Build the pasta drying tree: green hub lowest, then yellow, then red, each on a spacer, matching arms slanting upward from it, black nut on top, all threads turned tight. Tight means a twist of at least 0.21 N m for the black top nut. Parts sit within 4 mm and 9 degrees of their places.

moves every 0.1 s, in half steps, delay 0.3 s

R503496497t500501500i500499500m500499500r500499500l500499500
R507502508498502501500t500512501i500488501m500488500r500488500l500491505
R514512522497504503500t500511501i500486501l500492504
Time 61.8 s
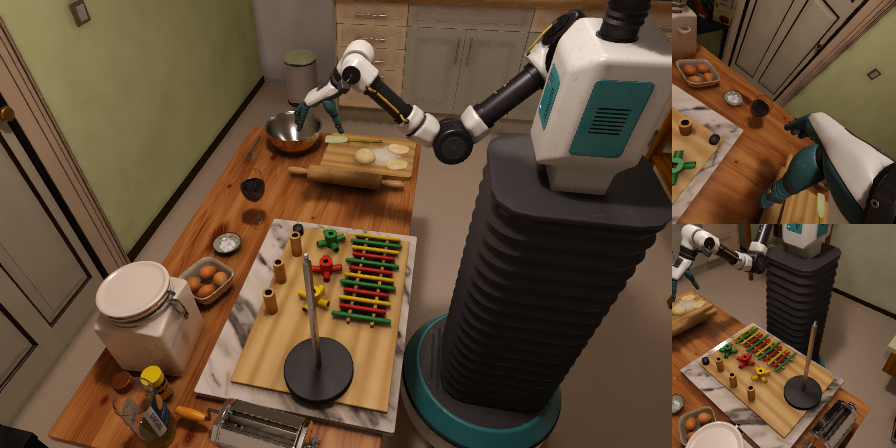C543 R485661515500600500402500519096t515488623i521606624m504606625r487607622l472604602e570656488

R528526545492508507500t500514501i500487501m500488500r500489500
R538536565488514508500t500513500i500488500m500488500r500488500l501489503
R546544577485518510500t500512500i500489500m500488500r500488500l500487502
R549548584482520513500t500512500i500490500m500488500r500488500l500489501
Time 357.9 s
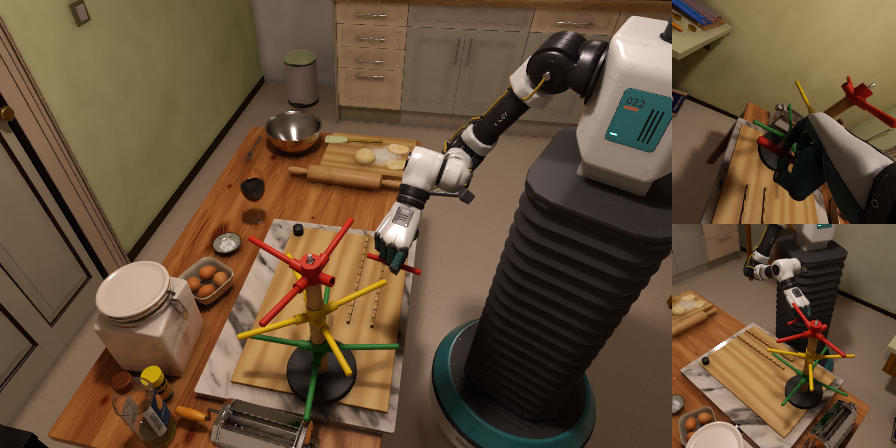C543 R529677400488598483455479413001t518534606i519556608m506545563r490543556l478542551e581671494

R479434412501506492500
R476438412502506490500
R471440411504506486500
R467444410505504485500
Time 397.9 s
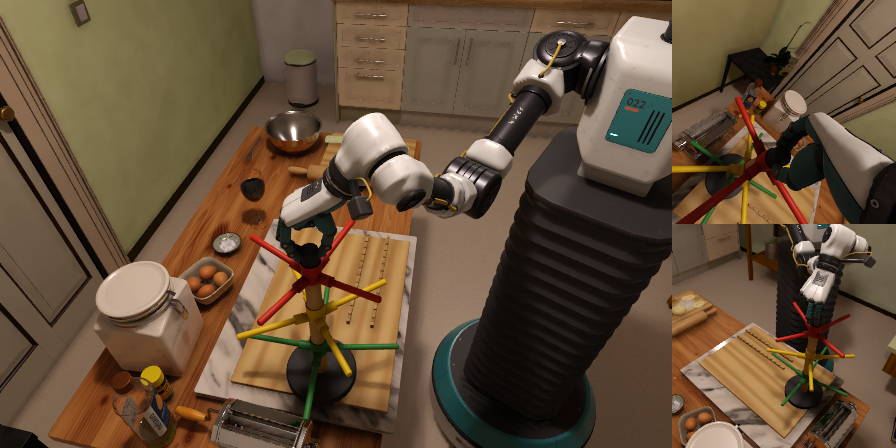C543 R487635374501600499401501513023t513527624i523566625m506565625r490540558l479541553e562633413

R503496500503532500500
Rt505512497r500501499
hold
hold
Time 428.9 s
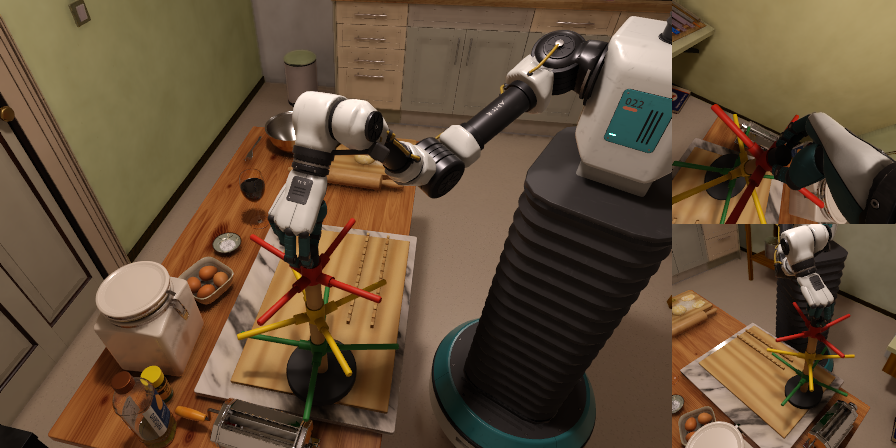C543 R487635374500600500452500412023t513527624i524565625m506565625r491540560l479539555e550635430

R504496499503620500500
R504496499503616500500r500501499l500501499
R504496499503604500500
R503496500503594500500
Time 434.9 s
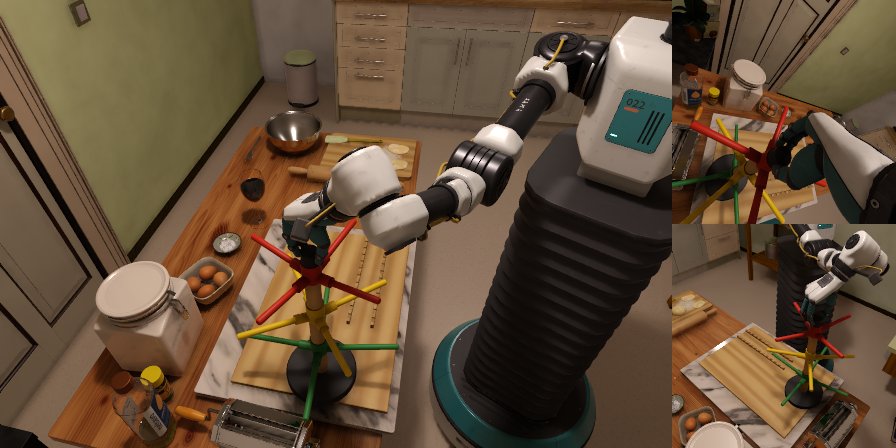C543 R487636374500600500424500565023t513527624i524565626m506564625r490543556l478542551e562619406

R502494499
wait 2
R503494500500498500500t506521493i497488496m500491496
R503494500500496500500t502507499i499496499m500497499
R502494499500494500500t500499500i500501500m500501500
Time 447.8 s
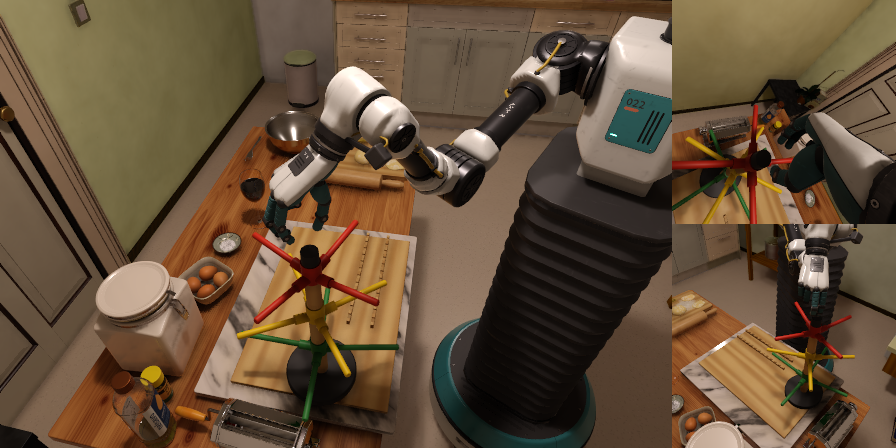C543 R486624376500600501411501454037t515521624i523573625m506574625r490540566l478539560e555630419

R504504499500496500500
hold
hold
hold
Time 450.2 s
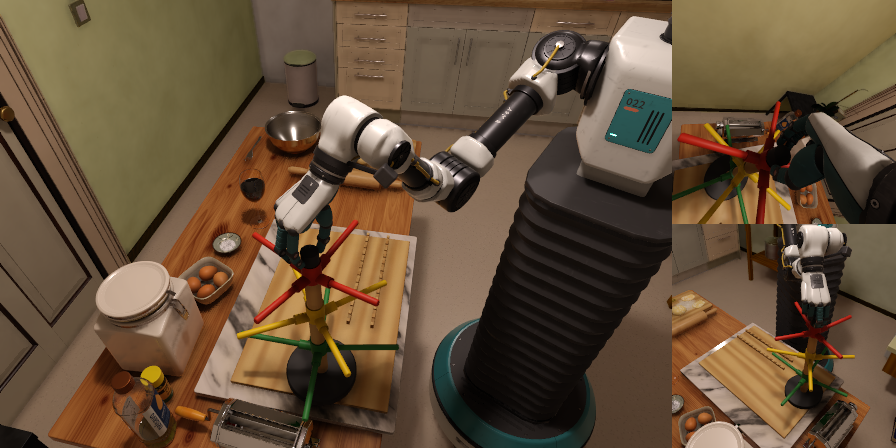C543 R487636374500600500421500439028t515525625i523569626m506567626r490540566l478539560e555638425

R506496500500518500500t502519496i499494498m500494497r500500498l500500499
R507496502501524502500t504533488i498487495m499487494r500500497l501500497
R506496500501538502500t507541482i497481493m499482491
R503498500500550500500i497480493m499481491r500500497l501501497
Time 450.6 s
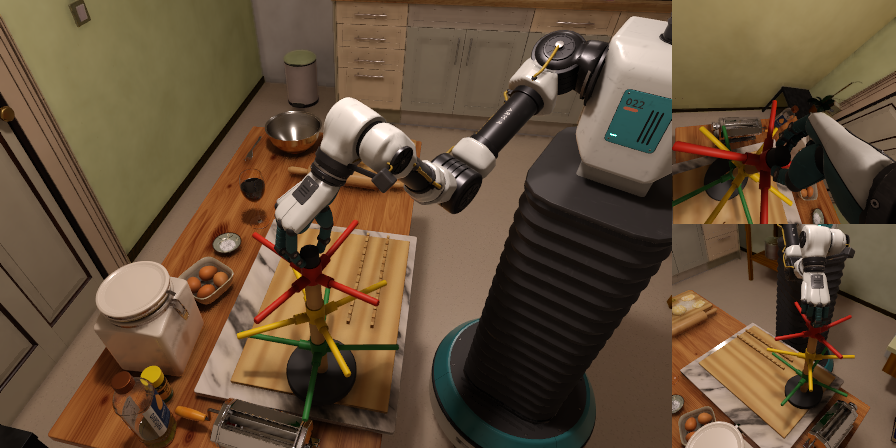C543 R487636374500600500416500446025t514525624i524565625m506564625r490540566l478539560e556638423

R503498500500556500500m499480491r500500497
R503500500501558502500t513538482l500500498
R503500503501560502500t516538482m498479490r500500497l500500498
R504502505500558500500t520538483i496484494l500500498
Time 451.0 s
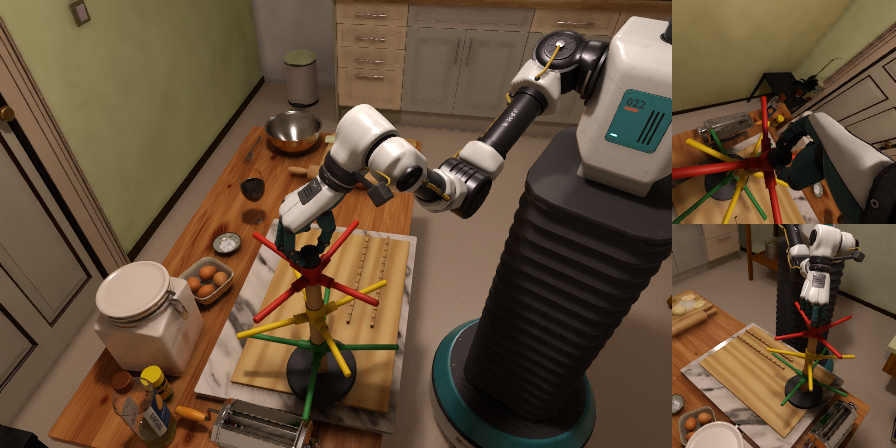C543 R487636374500600500404500472020t508529623i524563625m507565625r490540562l479540556e560638419

R504502505500538500500
Rt521538483i495482493m502481491r500501497l500501498
R501500502
Rt522537482i495480492l500501498
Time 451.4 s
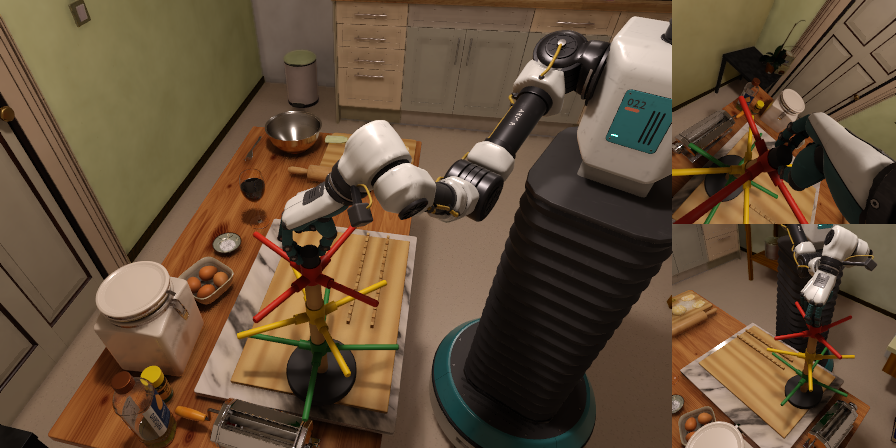C543 R487636374499600499401499510018t505530623i525563625m503563625r490540559l478540554e563635413

hold
Rr500501499l500501499
Rt522538481
hold
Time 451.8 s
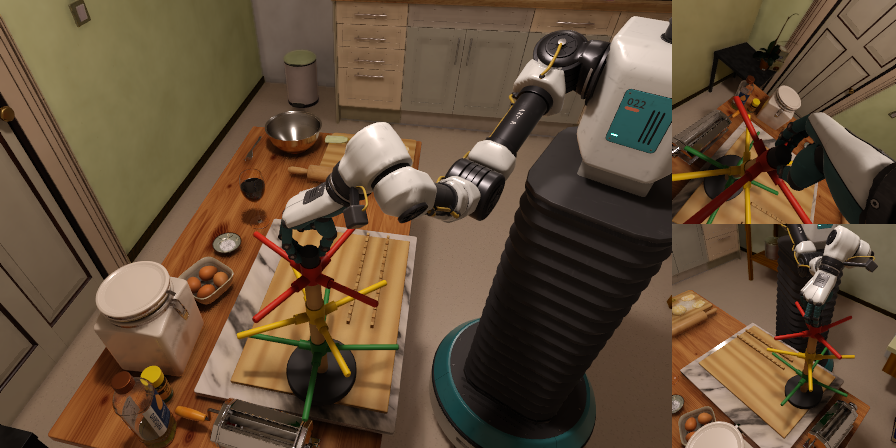C543 R487636374499600500401499513019t507530623i525564625m505563625r490541557l478541551e563634412

Rt523538481i495478491r499502499
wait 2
Rt513521494i497488496m500490496r500499500
Rt499500500i500499500m500499500
Rt500498500i500502500m500502500
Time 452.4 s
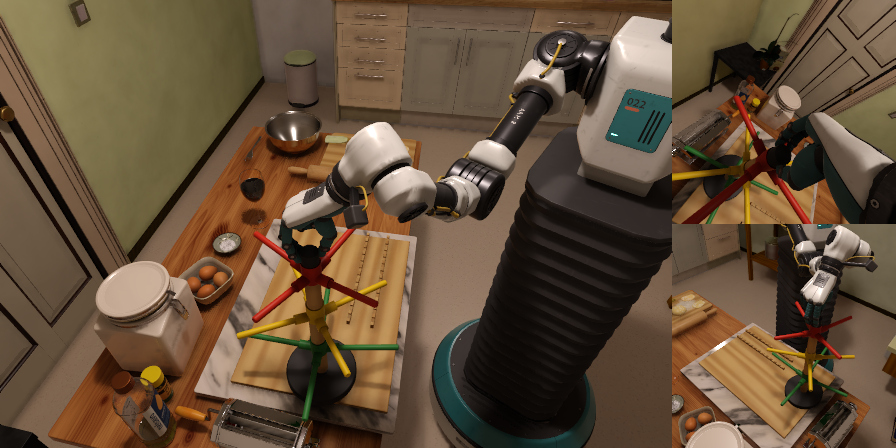C543 R487636374499600500401499513019t508530623i525564625m505563625r489543555l478542551e563634412

Rt501496500i500505500m500504500
Rt504492500i500509500m500509500r500499502l500499501
Rt508492501i499508500m501510500r500499503l501498505
Rt508495501i498503500m501505500r500499507l500499503
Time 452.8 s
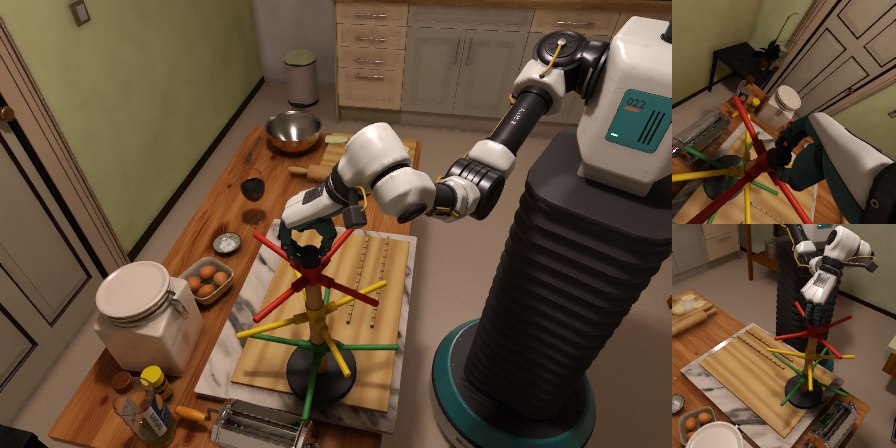C543 R487636374499600500401499514023t505527623i526566625m505564625r490542556l478542551e563633412

Rt505500501l501499505
Rm501499500l500500503
Rr500500502
Rr500500502l500500502
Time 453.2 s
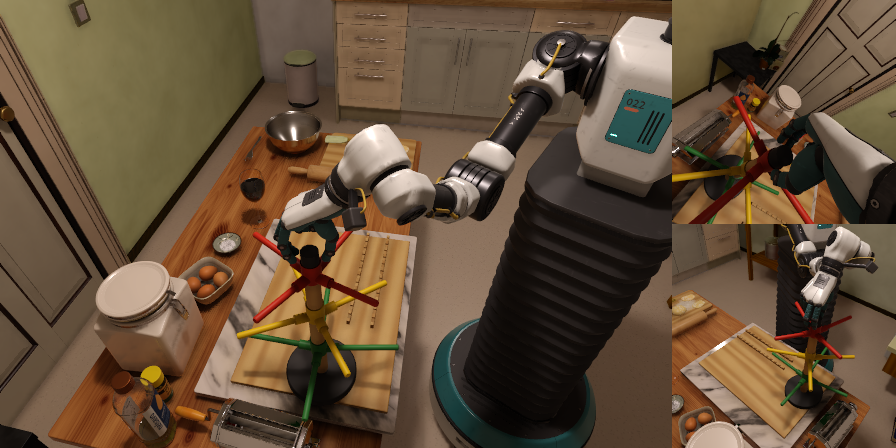C543 R487637374499600500401499514039t514519624i524574625m506574625r490541561l478540554e563634412

Rr500500502
Rr500500502
hold
Rl501499501
Rt501501500
R503496500500498500500t501506499i500497500m500498500l501499500
R503496500500496500500t500501500i499500500m500500501l501500500
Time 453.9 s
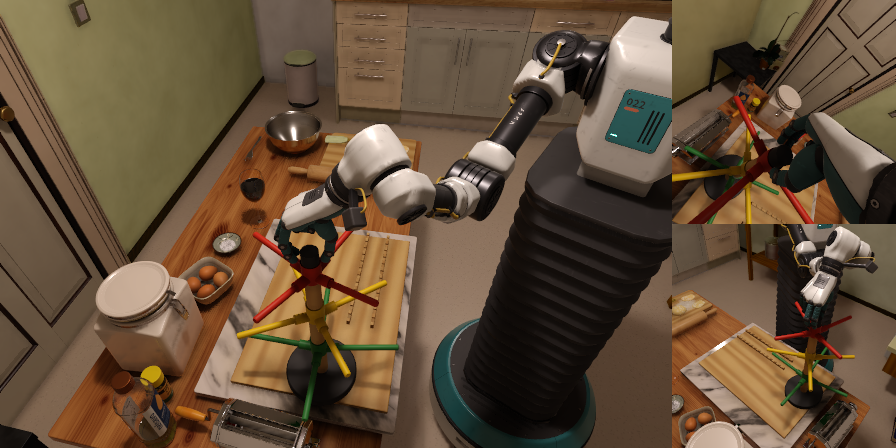C543 R487637374499600500401500514037t515521625i524573625m506573625r490541566l478539559e563634412

R504496502500492500500t500506499i500497500m500497500r500500499
R504498502500488500500t500499500i500499500m500499500r500500501
R503496500500480500500i500499500
R503494500500466500500
R504494502500440500500
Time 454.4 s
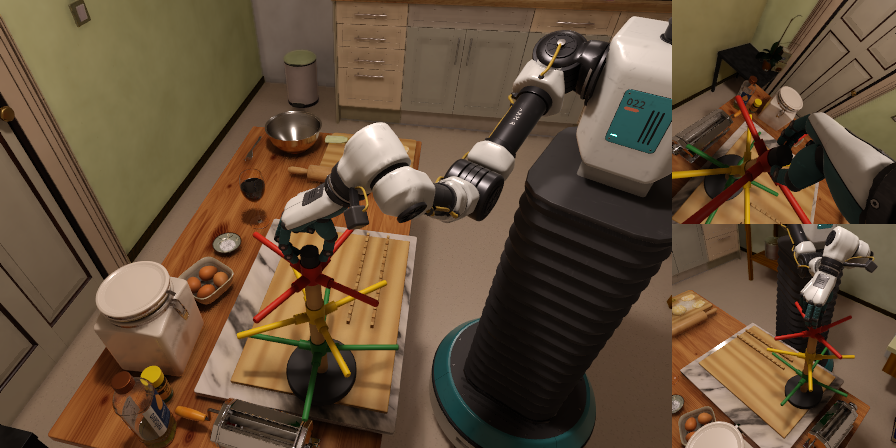C543 R487637374500600500400500509031t515525624i523571625m506571625r490540566l479539559e563634413

R504494502500418500500
R501492502500408500500
R501490502500412500500
R503492500498442501500
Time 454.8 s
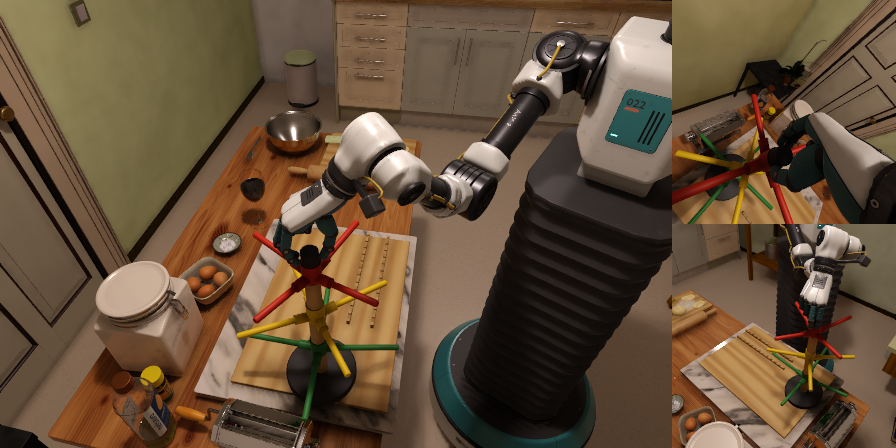C543 R487637374500600500403500477032t515523624i523570625m506571625r490540567l479539559e561637416

R506494500497476500500
hold
R504494499
hold
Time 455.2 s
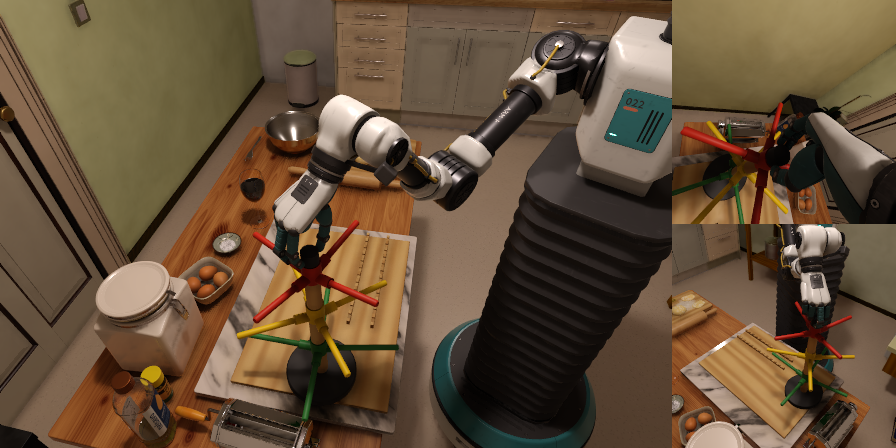C543 R487636374499600500426499433032t515523624i523570625m506571625r490540567l479539559e555638425

R503496500500502500500t500504500i500495500m500495500
R504496502500504500500
R504496502500506500500i500495500m500495500
R503496500500508500500t500499500i500499500m500499500r500500499
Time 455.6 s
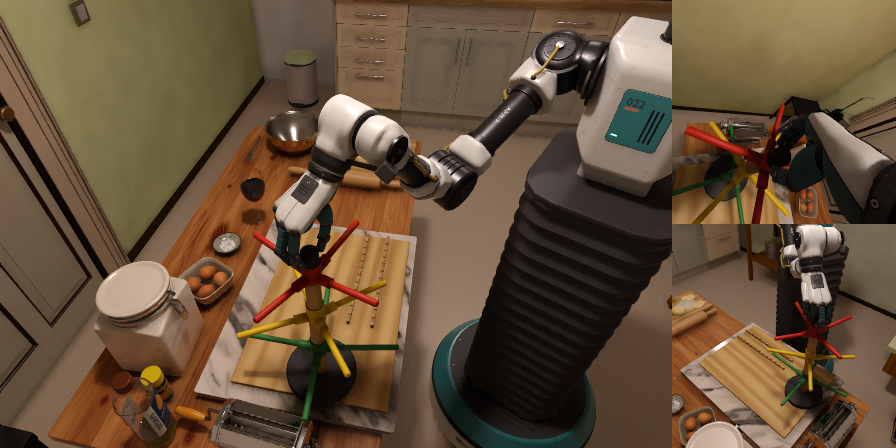C543 R487635374500600499426499433032t515523624i523570625m506571625r490540567l479539559e554638426

R503498500501512502500t501514497i499492498m500493497r500500498l500500499
R506498500501514502500t503529490i498485495m499486494r500500497l500500497
R506498500500516500500t505539483i497480493m499481492r500500497
R504496502500520500500t505534486i498482494m499483493r500500497l501500497
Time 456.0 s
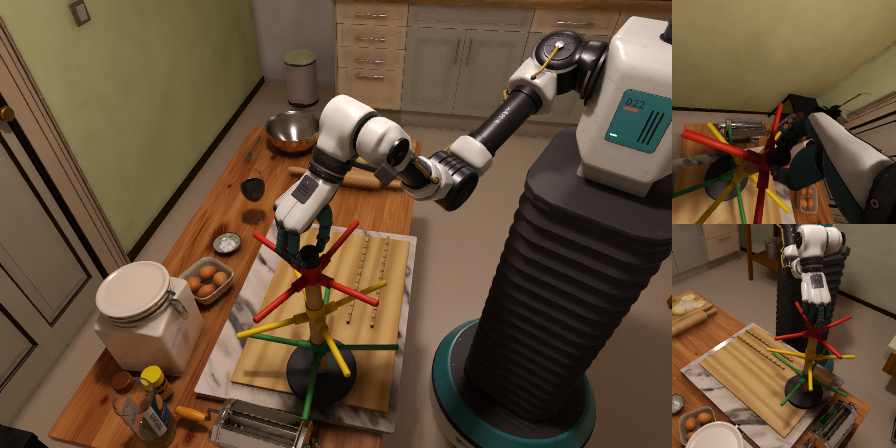C543 R487635374500600499423500436027t515525624i524567626m506567626r490540566l479539559e555638425

R503496500500530500500t505527490i498485495m500486494r500500497
R503498500500546500500t506530488i498483494m499484493r500500497l501501498
R503498500500558500500t507534486i496481494m499483493r500500497l500500498
R503500500502562499500t510537483i496480493m499481492l500500498
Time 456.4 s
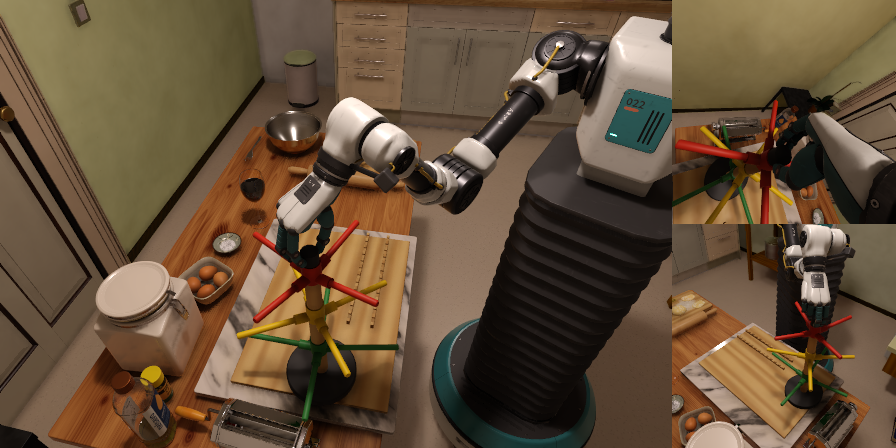C543 R487636374500600500415499447022t513528624i524566625m506565625r490540562l479539556e556639423

R503500500503562500500r500501497l500500498
R504502502501562502500t516537483m499481491l500501498
R504502502501550502500t519537483r500501498
R504502505502528499500
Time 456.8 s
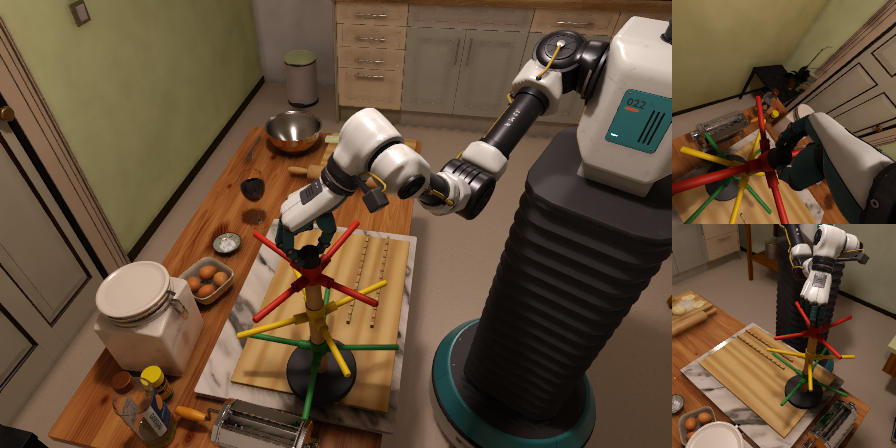C543 R487636374500600499401500484019t506530623i524563625m507565625r490540559l479540553e561637417

Rt524537483r500501499l500501499
hold
Rt525537482
Rt525537482i496483493r499501499
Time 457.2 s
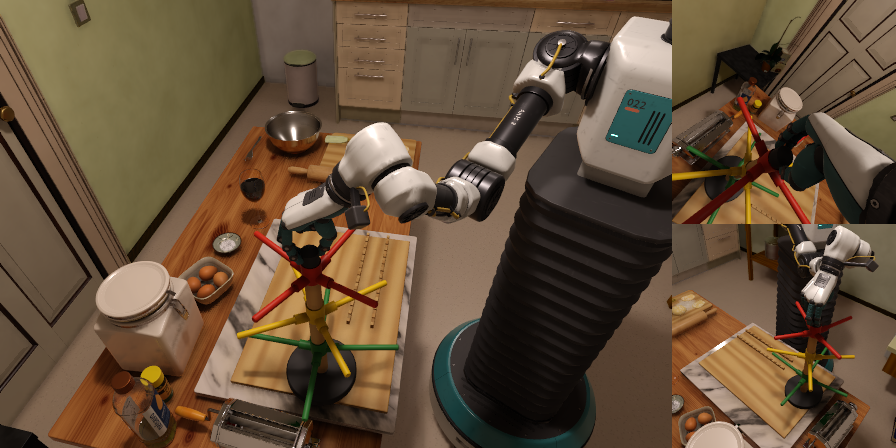C543 R487636374499600499401499511018t503531622i525562625m506565625r490541557l479541552e563634413

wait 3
Rt514520494i497490497m499489496
Rt499500500i500499500m500499500
Rt500498500i500502500m500502500
Rt501496500i500504500m500504500
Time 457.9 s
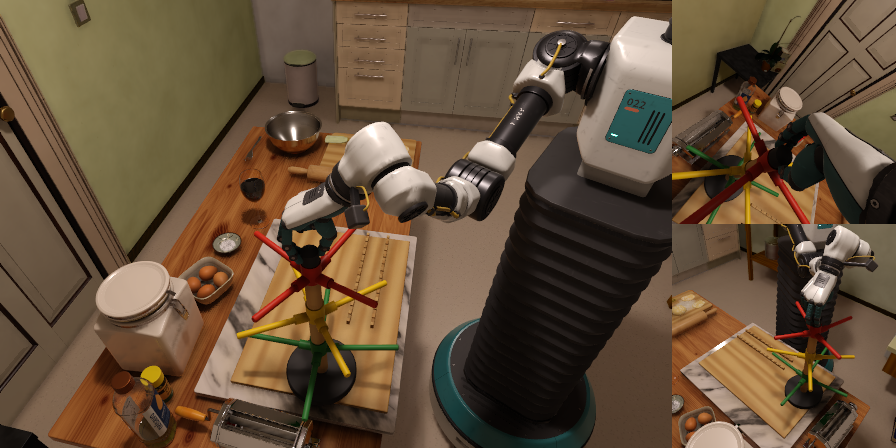C543 R487636374499600500401499511018t505530622i525562625m506565625r490542556l478542551e563634413

Rt504491501i500508500m500508500r500499502l500499501
Rt509491501i499509500r501497503l501497503
Rt508495501i498506500m500503500r500498506l501498505
Rt506499501i498502500r500499504l500499503
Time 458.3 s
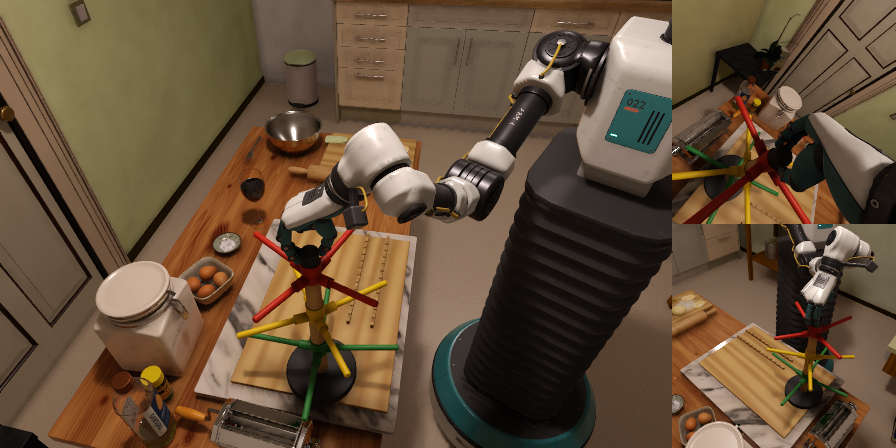C543 R487637374500600500401500512023t504528622i526565625m506567625r490542556l478542551e563634413

Rt503501501m500499500r500500503l500500502
Rr500500502l500501503
Rt501501500r500500502
Rt501501500r500500502l500500503
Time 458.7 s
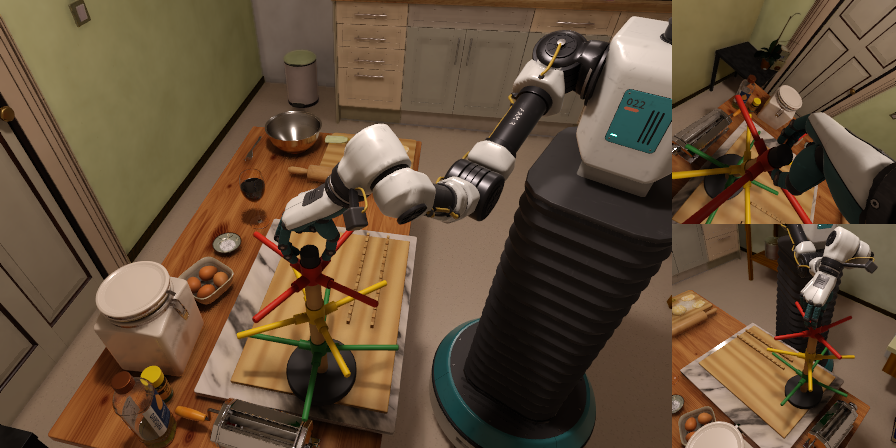C543 R487637374500600500401500512038t513520624i524573625m506573625r490540561l479539555e563634413

Rr500500502
Rr500500502
Rl501500501
Rt500493500i500506500m500506500
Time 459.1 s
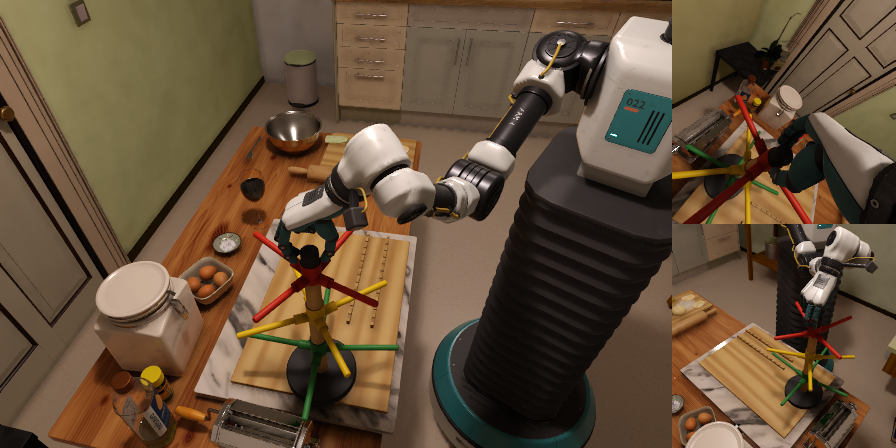C543 R487637374500600500401500512036t515521624i523573625m506573625r490540565l478539559e563634413

R504494502498500501500t500485500i500515500m500515500
R504494502496500501500
Ri500508500
R503492500
R504480499
R503466500
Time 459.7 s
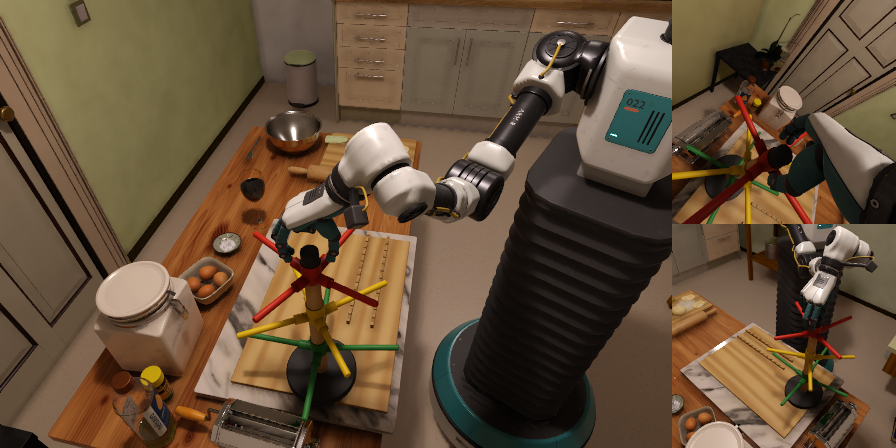C543 R487636374499600499401500512060t515510624i523585625m506585625r490540566l479539560e563634413

R503456503
R499450508502500499500
R493450517
R487456522
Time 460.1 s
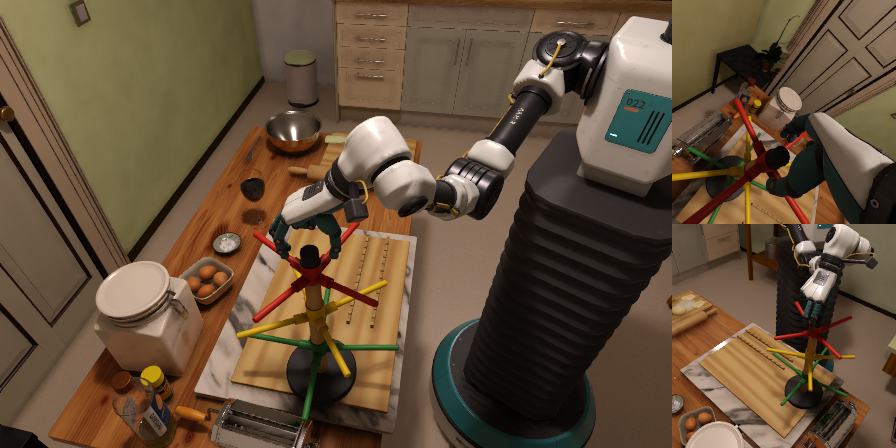C543 R487633374499600498401500512066t515507624i524587625m506587625r490540566l479539560e563632412

R482468531501500502500
R476478539501500502500
R474482544
R476484542
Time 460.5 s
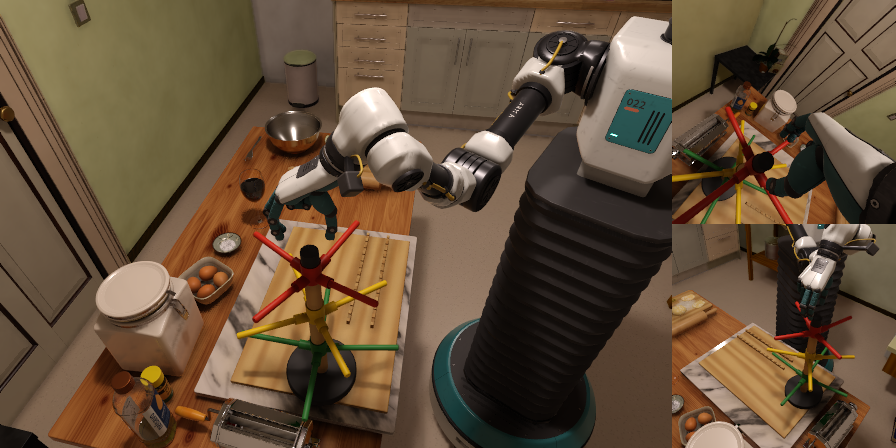C543 R486624377500600499401500512066t515506624i524587625m506588625r490540566l479539560e559626412

R480484535
R485488526
R493490517
hold
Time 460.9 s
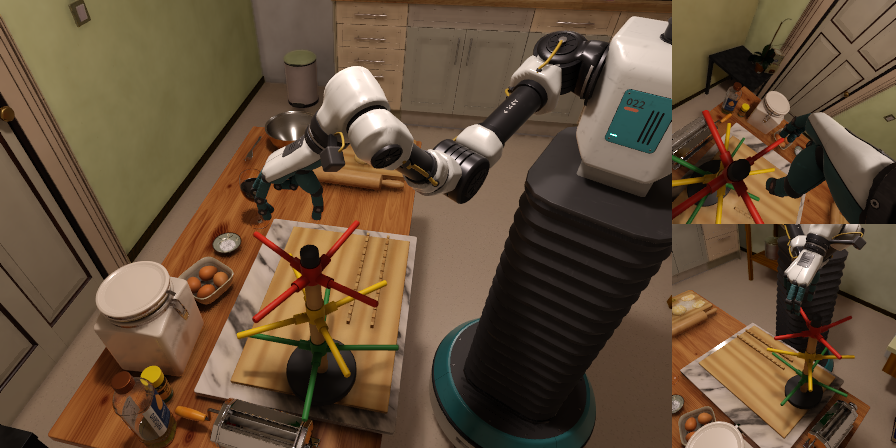C543 R480621385500600499401500512066t515506624i524587625m506588625r490540566l479539560e554625416

hold
hold
R503498519500498506500t500489500i500511500m500511500
R500502540496496511500t501481499i500516500m500519500
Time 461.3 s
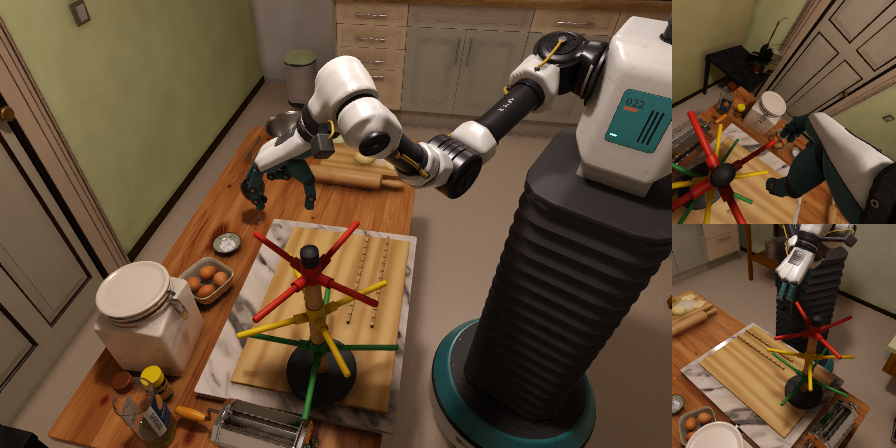C543 R477620389500600499401500512066t515506624i524587625m506588625r490540566l479539560e552624418

R490508567490490522500
R483510587487486530500i500507499
R488506603489484533500i500503499
R502498609495486531500
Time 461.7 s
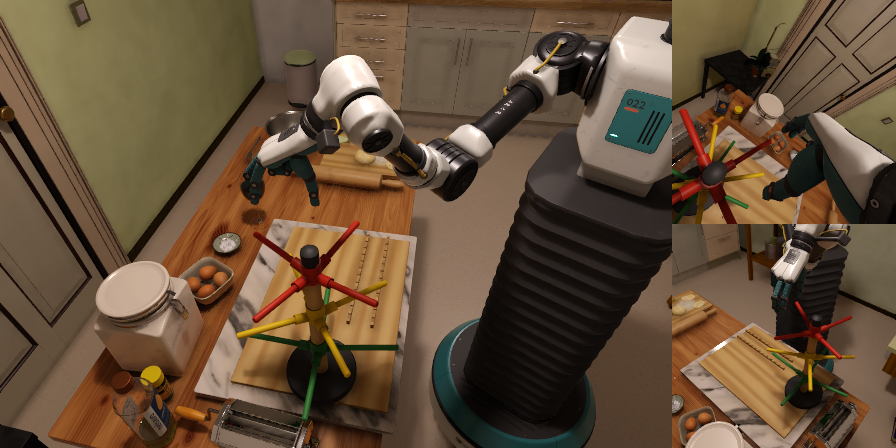C543 R477621394494600497401494510094t515492624i524601626m506602626r490540566l479539560e552628422

R518492606501488520500
R529488597508490509500
R530490583510494502500
R525494568511496498500
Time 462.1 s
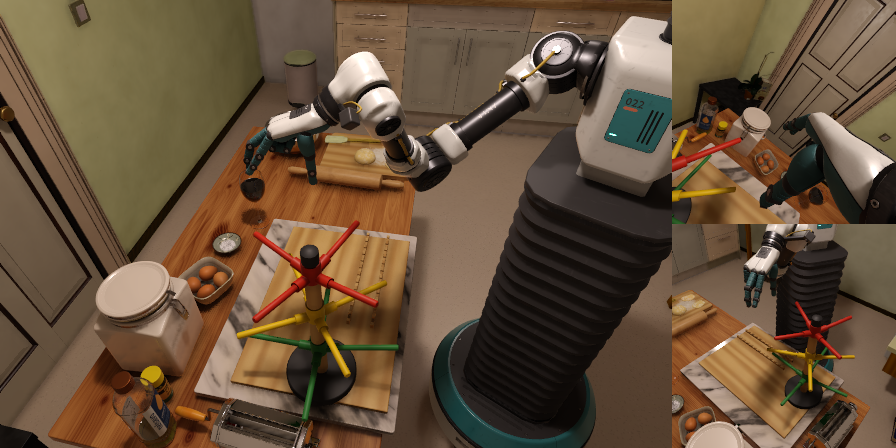C543 R474622415473596490404473500096t516488623i524605625m506606625r490540566l479539560e547645449

R518496551509498495500
R512496532506498495500
R506496513505498496500
R503496503
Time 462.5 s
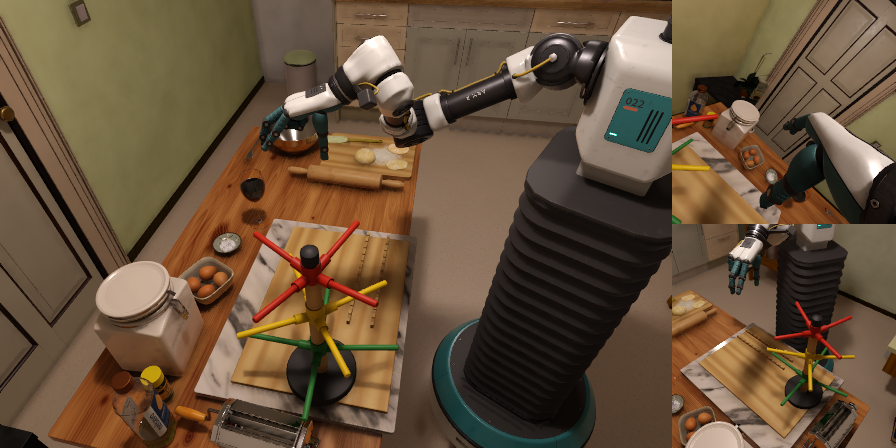C543 R479621432472596496404472494096t516488623i524605625m506606625r490540566l479539560e543640483

hold
hold
hold
hold
